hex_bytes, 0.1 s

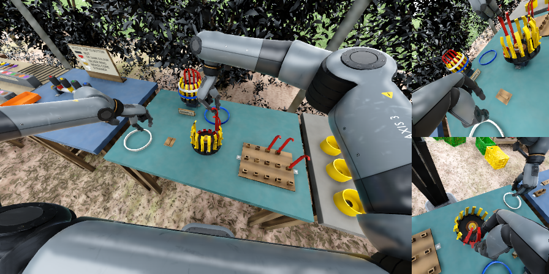R 39 383 442, 48 87 -7, -85 45 -29, 0, tips 16 37 123, 24 53 125, 6 45 64, -14 43 56. L -278 466 421, 0 100 -1, -64 0 -77, 10, tips 17 -27 124, 25 -65 125, 6 -44 75, -13 -40 66. Base. Camera 620, 0 79 61, 100 0 0

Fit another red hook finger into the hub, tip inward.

800800800800800800FFF800800800800800800800800800800800800800800800800800800E4A800800800800800800800800800800800800800800800
